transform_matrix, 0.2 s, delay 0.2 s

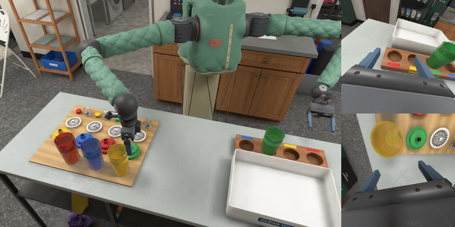R 750 -588 205, 0 0 -100, -98 22 0, 105. L 766 317 153, 85 -39 -34, -42 -91 0, 92. Base. Camera 1441 -554 987, -73 14 -67, 18 98 1
right matrix: -0.221 -0.975 -0.003 0.750 -0.975 0.221 0.004 -0.588 -0.003 0.004 -1.000 0.205; gripper: 0.105
left matrix: 0.310 -0.420 0.853 0.766 -0.145 -0.907 -0.395 0.317 0.940 -0.002 -0.342 0.153; gripper: 0.092
base: 0.000 0.000 0.000

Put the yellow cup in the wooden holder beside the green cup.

right matrix: -0.221 -0.975 -0.002 0.749 -0.975 0.221 -0.001 -0.654 0.001 0.002 -1.000 0.197
left matrix: 0.309 -0.420 0.853 0.766 -0.143 -0.907 -0.395 0.316 0.940 0.000 -0.341 0.153
